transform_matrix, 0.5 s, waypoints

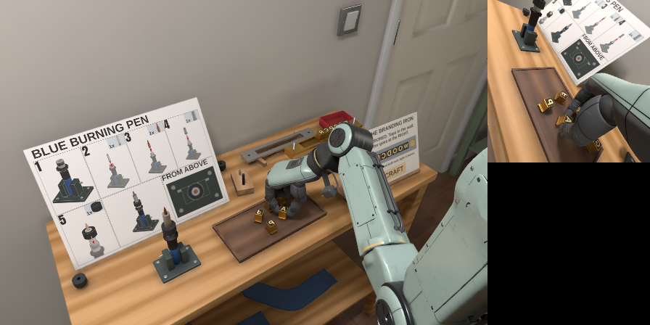R 523 44 863, 1 0 -100, 63 78 1, 5, tips 19 39 148, 21 72 150, 8 54 75, -13 52 68. Base. Camera -63 294 1532, 75 -19 -63, -26 -96 -2
matrix: -0.778 0.629 0.011 0.523 0.629 0.778 0.001 0.044 -0.008 0.008 -1.000 0.863; gripper: 0.005; thumb: 0.019 0.039 0.148; index: 0.021 0.072 0.150; middle: 0.008 0.054 0.075; ring: -0.013 0.052 0.068
base: 0.000 0.000 0.000

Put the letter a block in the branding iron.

matrix: -0.839 0.544 0.002 0.524 0.544 0.839 0.000 0.044 -0.002 0.002 -1.000 0.858; gripper: 0.006; thumb: 0.019 0.038 0.148; index: 0.021 0.073 0.150
